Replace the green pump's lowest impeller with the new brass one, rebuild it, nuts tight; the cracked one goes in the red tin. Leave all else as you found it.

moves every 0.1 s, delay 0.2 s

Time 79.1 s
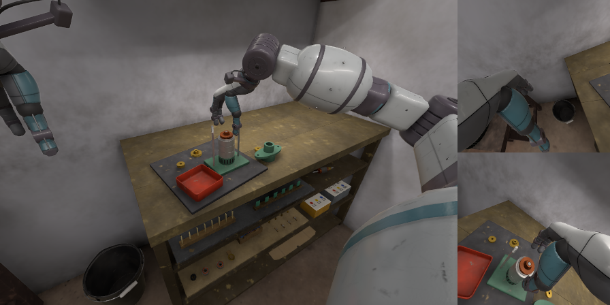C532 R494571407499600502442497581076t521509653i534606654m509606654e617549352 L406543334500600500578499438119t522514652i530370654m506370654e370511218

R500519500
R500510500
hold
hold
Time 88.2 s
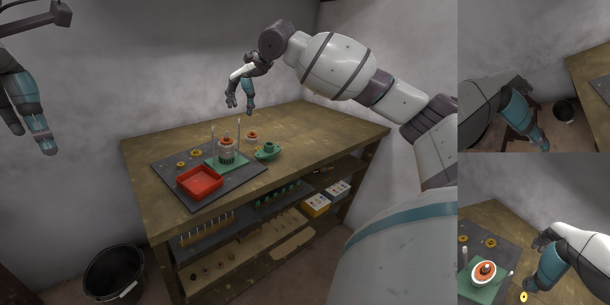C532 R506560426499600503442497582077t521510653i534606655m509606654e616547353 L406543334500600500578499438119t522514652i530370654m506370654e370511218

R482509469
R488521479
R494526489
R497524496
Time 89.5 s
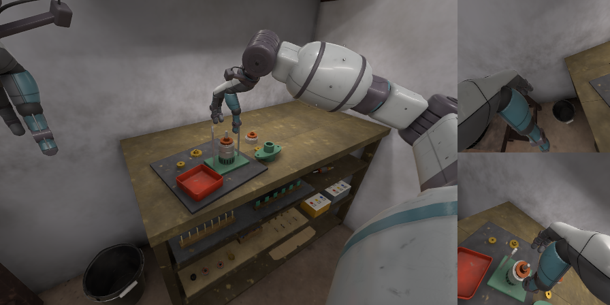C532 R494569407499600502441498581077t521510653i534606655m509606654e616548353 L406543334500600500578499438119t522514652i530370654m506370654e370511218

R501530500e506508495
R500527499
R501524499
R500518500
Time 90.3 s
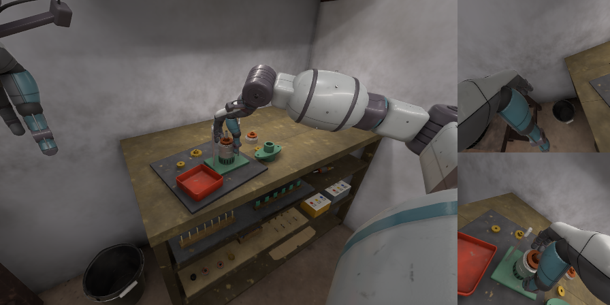C532 R495587407499600502441498581077t521510653i534606655m509606654e620552350 L406543334500600500578499438119t522514652i530370654m506370654e370511218

hold
Rt500503500i500499500m500498500
Rt500506500i500496500m500495500
hold
Rt500505500i500496500m500495500
Rt500504500i500495500m500495500
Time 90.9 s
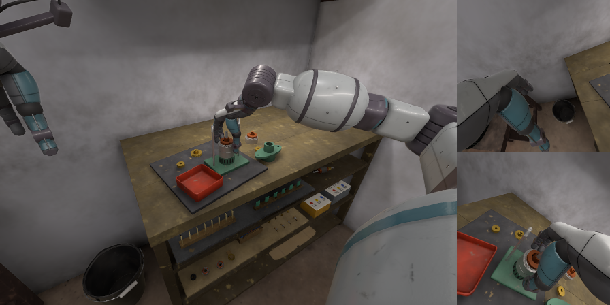C532 R495587407499600502441498581071t521513653i534604655m509603654e620552350 L406543334500600500578499438119t522514652i530370654m506370654e370511218

Rt500504500i500495500m500495500
Rt500504500i500495500m500495500
Rt500504500i500495500m500495500
Rt500504500i500495500m500495500
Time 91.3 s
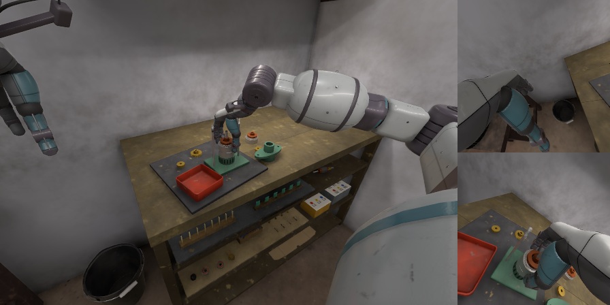C532 R495587407499600502441498581060t521518653i534599655m509598654e620552350 L406543334500600500578499438119t522514652i530370654m506370654e370511218

Rt500499500i500499500m500495500
Rt501506499i500497499m500498499
Rt502521497i499490499m500492498
Rt503535492i499484497m500486496
Rt503537491i498482496m499484495
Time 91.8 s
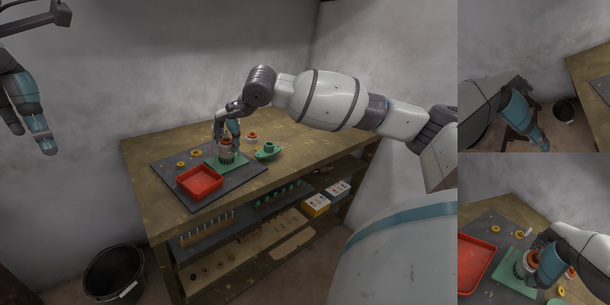C532 R495587407499600502441498581054t521520653i534595655m509593654e620552350 L406543334500600500578499438119t522514652i530370654m506370654e370511218

Rt503537490i498479496m499482495
Rt503537490
hold
hold
hold
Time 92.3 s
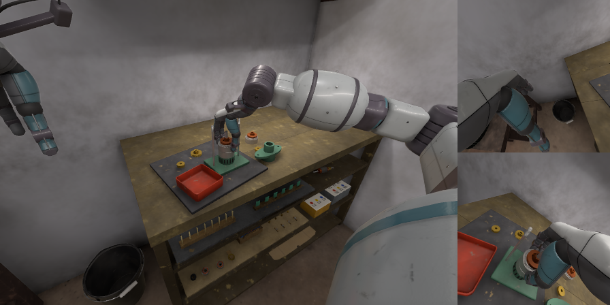C532 R495587407499600502441498581050t521523653i534594655m508591654e620552350 L406543334500600500578499438119t522514652i530370654m506370654e370511218

R500493500
R500486500
R499479500
R500476500
R499473499
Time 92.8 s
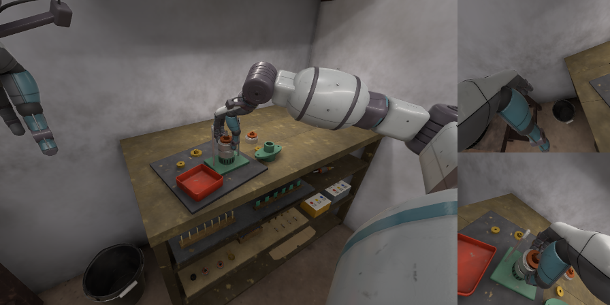C532 R495584406499600502441498581050t520523653i535594655m508591654e619551350 L406543334500600499578499438119t522514652i530370654m506370654e371510218

R499473498t505535490i498478495m500484495
R499477499t506528491i498481496m500488497
R499479501i499490498m500491498
R498479502t503515495i499491498m500493499
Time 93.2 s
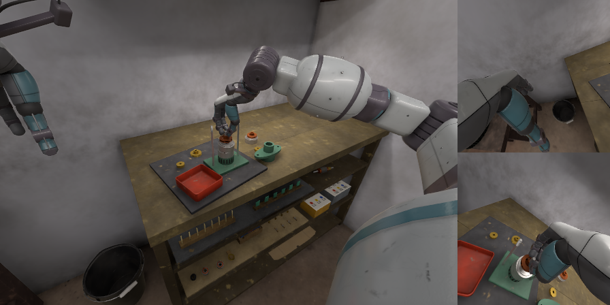C532 R495574407499600502441497581000t522552647i532573651m508572649e618550351 L406543334500600500578500438119t522514652i530370654m506370654e370511218

R500479501i499492499m500494500
R503473501t502511497i499490498m500494500
R504474502t498482508i501507503m501508506
R502486502t498486507i501504502m501506505
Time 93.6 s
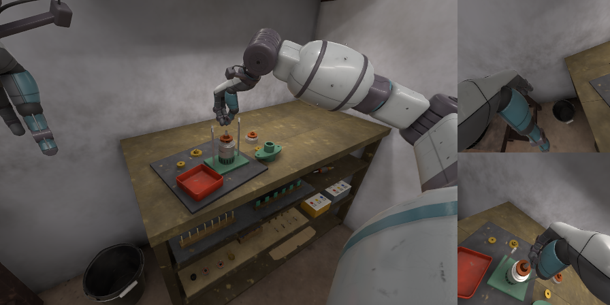C532 R495564407499600502441497581000t523558646i532570652m508566649e616547353 L406543334500600500578499438119t522514652i530370654m506370654e371511218

R500497501t498490506i501501502m501502504
Rt499500502i501498501
Rt500504501i500496501m500495500
Rt500497500i500501500m500503500
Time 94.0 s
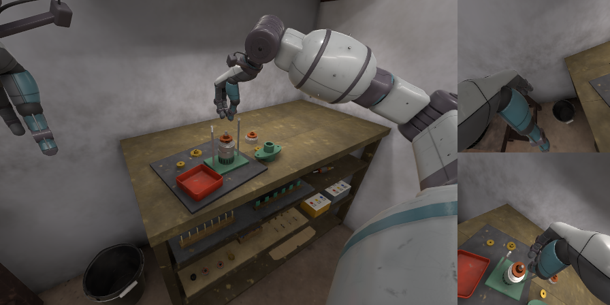C532 R496561407499600502441498581006t521546653i533573654m509571655e615546353 L406543334500600500578499438119t522514652i530370654m506370654e370511218

R500503500t500492500i500504500m500507500
R499507500t500488500i500508500m500511500
R499510500t500488500i500510500m500512500
R498510499t500488500i500511500m500512500
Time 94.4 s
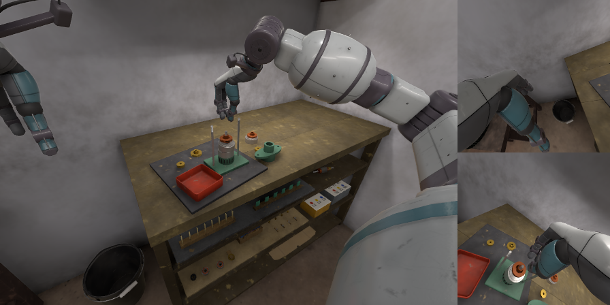C532 R496561408499600502441498581011t521543653i534574655m509574655e615546353 L406543334500600500578499438119t522514652i530370654m506370654e370511218

R498509499t500488500i500512500m500511500
R499509499t500488500i500512500m500511500
R499509500t500488500i500512500m500511500
R499510500t500488500i500511500m500511500
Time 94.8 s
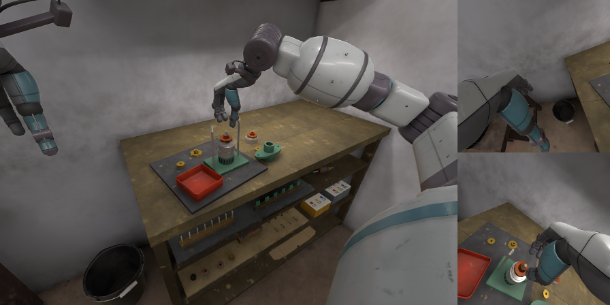C532 R495566407499600502441498581042t521527653i534590655m509589655e616547353 L406543334500600500578499438119t522514652i530370654m506370654e370511218

R499510500t500488500i500511500m500511500
R500510500t500490500i500510500m500510500
R500509500
R500510499
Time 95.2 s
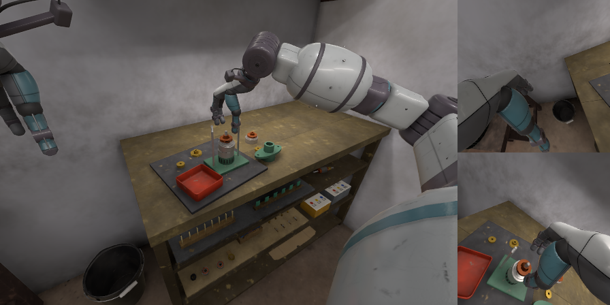C532 R494570407499600502441498581070t521513653i534603655m509603655e617548352 L406543334500600500578499438119t522514652i530370654m506370654e370511218

R499510499
R499510500
R500510500
R500510500
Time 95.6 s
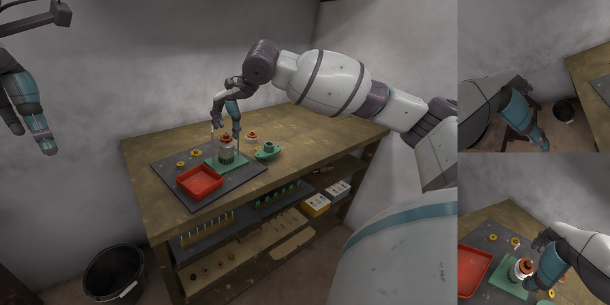C532 R494573407499600502441498581076t521510653i534606655m509606655e617549352 L406543334500600500578499438119t522514652i530370654m506370654e370511218

R500510500
R500510500
R500511500
R500510500
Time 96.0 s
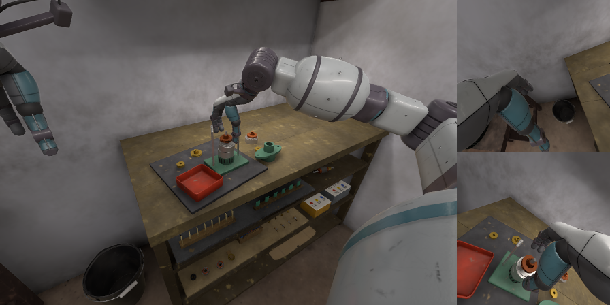C532 R494578407499600502441498581076t521510653i534606655m509606655e618550351 L406543334500600500578499438119t522514652i530370654m506370654e370511218

R500510500
R500511500
R500511500
R500510500
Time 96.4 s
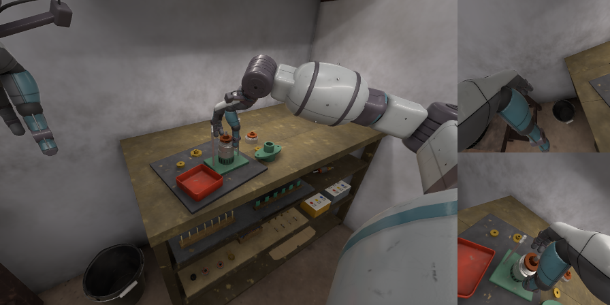C532 R494582407499600502441498581076t521510653i534606655m509606655e618551351 L406543334500600500578499438119t522514652i530370654m506370654e370511218

R500509500
R501509500
R501506500
R500503500
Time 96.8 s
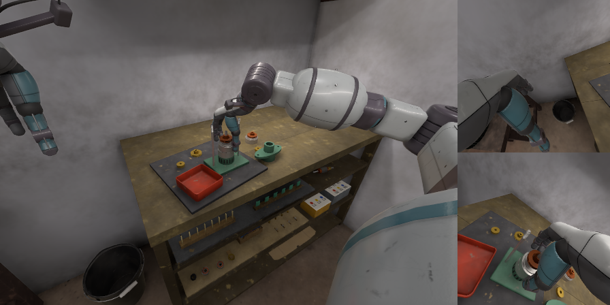C532 R494587407499600502441498581076t521510653i534606655m509606655e619552350 L406543334500600500578499438119t522514652i530370654m506370654e370511218

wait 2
Rt501502500i500499500m500498500
Rt501506500i500496500m500495500
Rm500495500
Ri500496500m500495500
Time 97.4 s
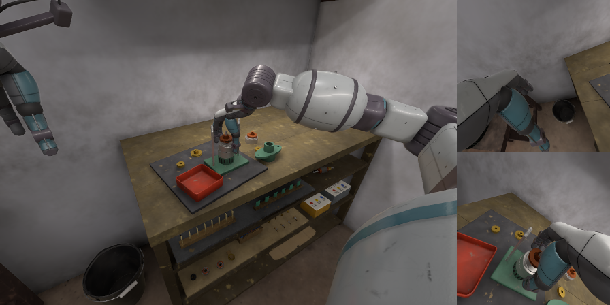C532 R494588407499600502441498581076t521510653i534606655m509606655e619553350 L406543334500600500578499438119t522514652i530370654m506370654e370511218

Rt500504500i500495500m500495500
Rt500499500m500495500
Ri500495500m500495500
Ri500495500m500495500
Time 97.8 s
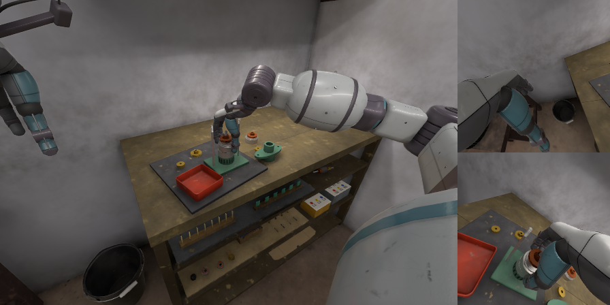C532 R494587407499600502441498581064t522516653i534600655m509599655e619553350 L406543334500600500578499438119t522514652i530370654m506370654e370511218

Ri500495500m500495500
Rt500499500i500495500m500495500
Ri500494500m500495500
Rt500504500i500498500m500498500
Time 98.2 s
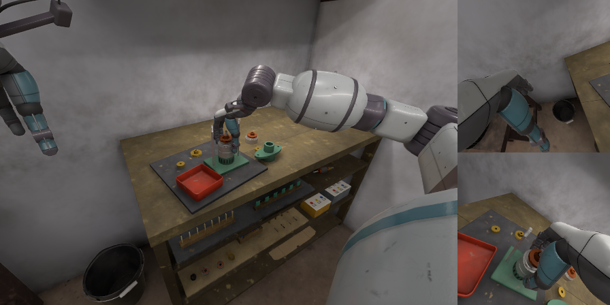C532 R494587407499600502441498581060t522514653i534595655m509594655e619553350 L406543334500600500578499438119t522514652i530370654m506370654e370511218

Rt501516499i499494499m500494498
Rt502529496i499488497m500488496
Rt503537492i498482496m499483494
hold
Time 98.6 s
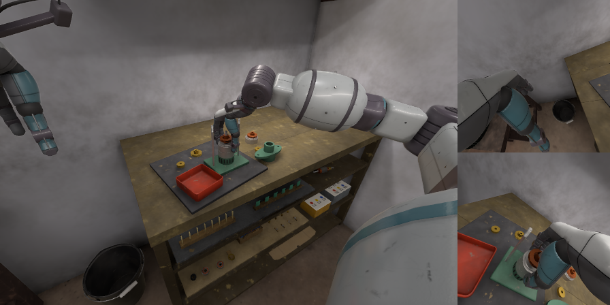C532 R494588407499600502441498581053t522518653i534592655m509590654e619553350 L406543334500600500578499438119t522514652i530370654m506370654e370511218

Rt503538490i498478495m499480493
Rm500481494
hold
hold
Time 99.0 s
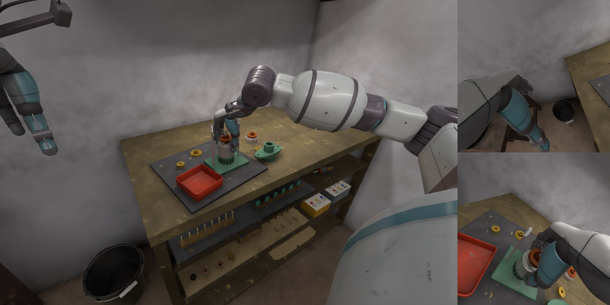C532 R494588407499600502441498581051t522520653i534592655m508589654e619553350 L406543334500600500578499438119t522514652i530370654m506370654e370511218

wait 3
R500499500
hold
hold
R500493499
R500488499
R500485500
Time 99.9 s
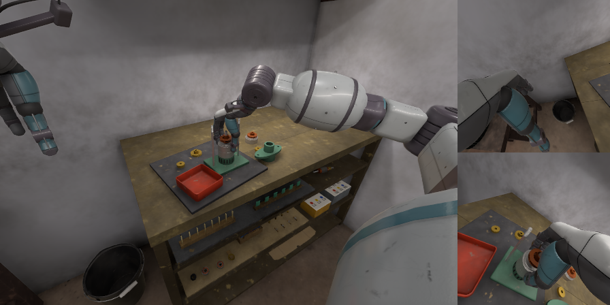C532 R494587407499600502441498581051t522520653i534592655m509589654e619552350 L406543334500600500578499438119t522514652i530370654m506370654e370511218

R500486500
R499481500
R499480499
R499483498
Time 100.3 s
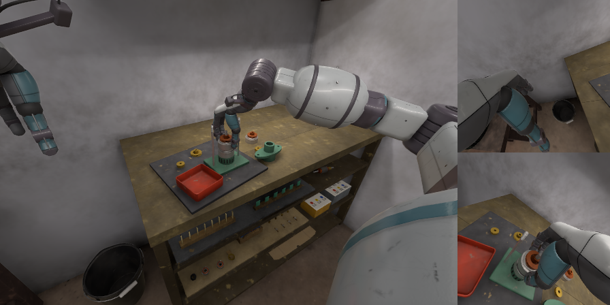C532 R495584407499600502441498581049t520520653i535591655m509587654e619552350 L406543334500600499578499438119t522514652i530370654m506370654e371510217

Rt505532490i498480495m499485495
Rt506532491
Rt504524493
R500500500t504524492
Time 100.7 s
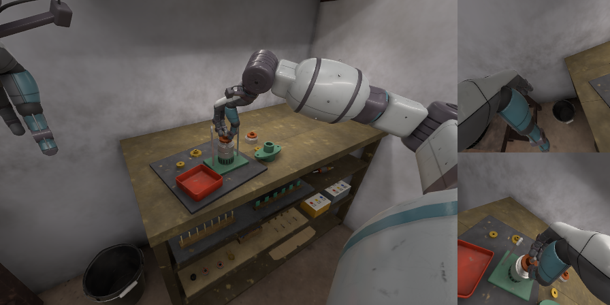C532 R494578407499600502441497581019t520539650i533578653m508578652e618551351 L406543334500600500578499438119t522514652i530370654m506370654e370511218

hold
hold
hold
R500499500
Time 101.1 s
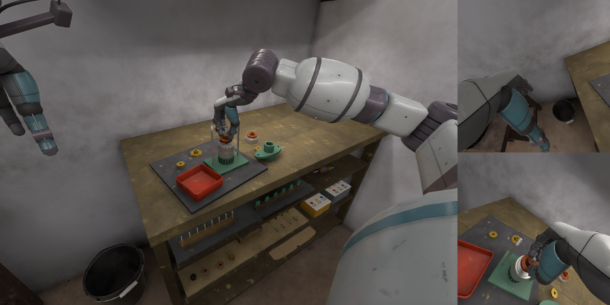C532 R495578407499600502441498581018t521539651i534577653m508576653e618551351 L406543334500600500578499438119t522514652i530370654m506370654e370511218

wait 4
R499502498t503520493i498491497m500491496
R499503498500501500500t501504498i499503500m501503499
R499503498t500487502i500514502m501515502
Rt500481503i500517502m501518502
Rt500478503i501518502m501516502
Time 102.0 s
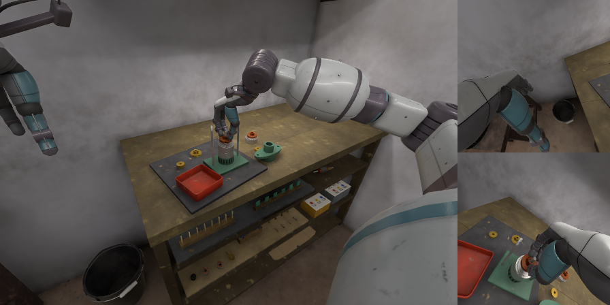C532 R494578407499600502442497581021t521539650i533580653m509581653e618551351 L406543334500600500578500438119t522514652i530370654m506370654e370511218

R500502500t500484501i500508500m500507500
R500503500t500496500i500502500m500502500
R499505499t500501500
R499507499t500504500i500499500
